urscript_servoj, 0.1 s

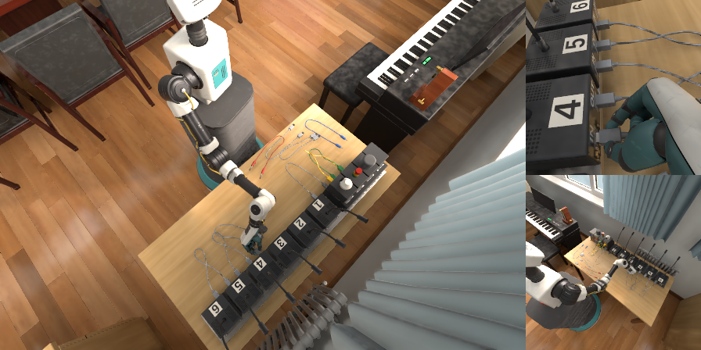R joints 33 11 64 -34 -77 137, 589 -461 54, 65 -22 -73, -49 -85 -18, 2, tips 8 36 123, 15 61 126, 7 45 63, -10 43 56, -22 42 51. Torso joints 325. Base. Camera 651 -501 1199, -20 28 -94, 81 58 0
servoj([0.5732, 0.1920, 1.1203, -0.5928, -1.3476, 2.3858])
rq_move(250)
set_thumb([0.008, 0.036, 0.123])
set_index([0.015, 0.061, 0.126])
set_middle([0.007, 0.045, 0.063])
set_ring([-0.010, 0.043, 0.056])
set_little([-0.022, 0.042, 0.051])
set_torso([0.325])
set_base([0.000, 0.000, 0.0000])

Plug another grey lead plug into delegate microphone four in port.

servoj([0.6051, 0.1871, 1.0715, -0.5983, -1.3353, 2.4244])
rq_move(255)
set_thumb([0.019, 0.063, 0.112])
set_index([0.021, 0.030, 0.113])
set_little([-0.022, 0.041, 0.051])
set_base([0.000, 0.000, 0.0006])
